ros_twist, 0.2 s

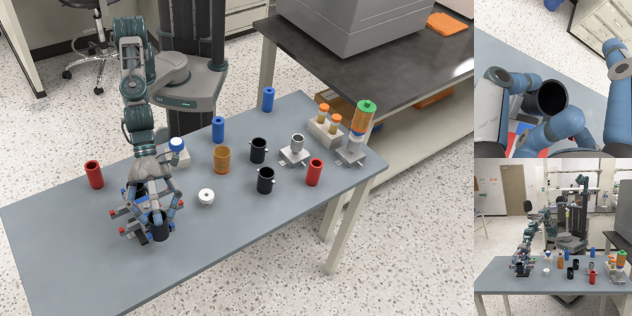R 794 210 144, 65 36 -67, 47 -88 -1, 47, tips 0 -33 157, 93 0 158, 0 33 157, 24 0 99. Base. Camera 1386 514 1055, -68 -11 -73, -21 98 4

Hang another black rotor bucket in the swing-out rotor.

twist: {linear: {x: -0.001, y: 0.002, z: -0.066}, angular: {x: 0.00, y: 0.00, z: 0.00}}
gripper: {position: 0.032}
thumb: {thumb_x: 0.000, thumb_y: 0.000, thumb_z: 0.000}
index: {index_x: 0.000, index_y: 0.000, index_z: 0.000}
middle: {middle_x: 0.000, middle_y: 0.000, middle_z: 0.000}
ring: {ring_x: 0.000, ring_y: 0.000, ring_z: 0.000}
cmd_vel: {linear: {x: 0.000, y: 0.000}, angular: {z: 0.00}}
